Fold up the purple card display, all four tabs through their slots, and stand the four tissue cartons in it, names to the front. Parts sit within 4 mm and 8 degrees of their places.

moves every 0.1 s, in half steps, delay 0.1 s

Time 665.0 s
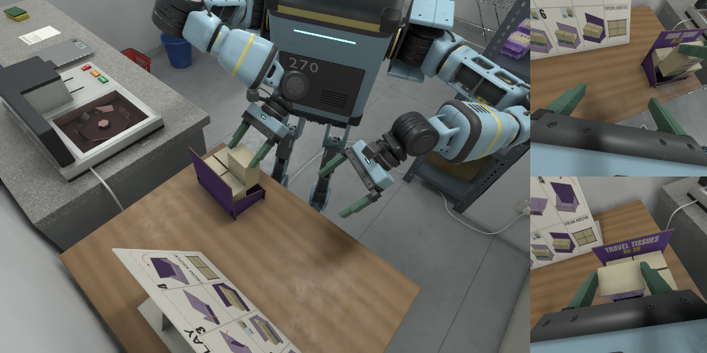C552 R491644382443564449433500574074e456574431 L544641353432571479471500596110e656606382

R500550498
R502548498
R506544498
R508538500
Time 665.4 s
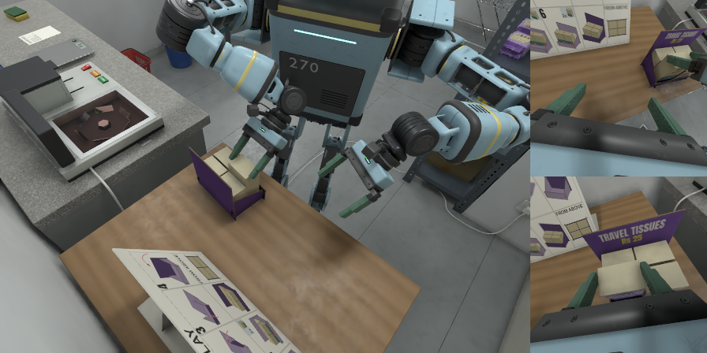C552 R491655381443564449433500574074e457581428 L544641353432571479471500596110e656606382

R506530500
R504516500
hold
hold
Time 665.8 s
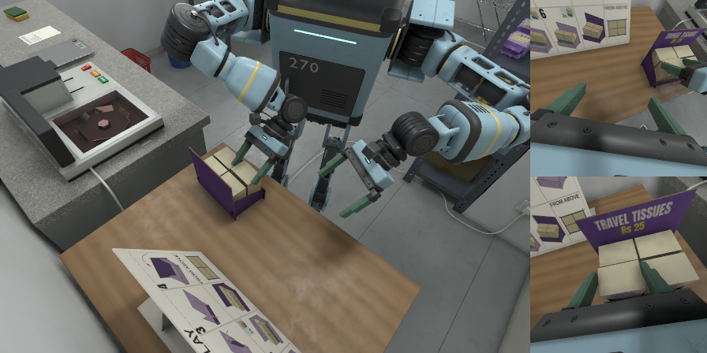C552 R492660381443564449433500574074e459585426 L544641353432571479471500596110e656606382

R500498500500500500506
hold
hold
hold
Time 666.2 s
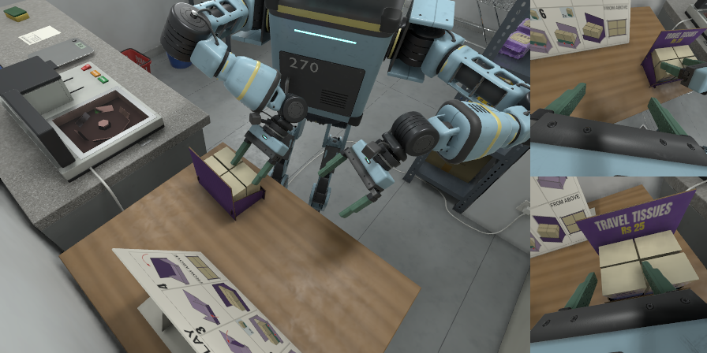C552 R492660381443564449433500574080e459585426 L544641353432571479471500596110e656606382

R508482506
R517462515e508472502
R530452526e516466501
R538448534e522468499
